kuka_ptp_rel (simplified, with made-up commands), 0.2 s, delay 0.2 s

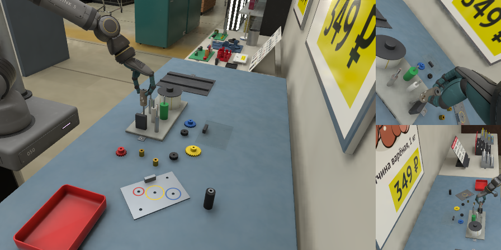R joints -34 0 1 120 -33 30 51, 425 214 149, 0 0 -100, 99 14 0, 16, tips 13 23 105, 17 52 106, 3 51 105. Torso joints 531. Base. Camera 759 -486 528, -20 81 -55, 95 29 9

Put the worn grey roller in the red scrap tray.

PTP_REL {A1 2.64, A2 -2.85, A3 -1.05, A4 4.00, A5 -3.32, A6 0.71, A7 5.89}
GRIP(1.4)
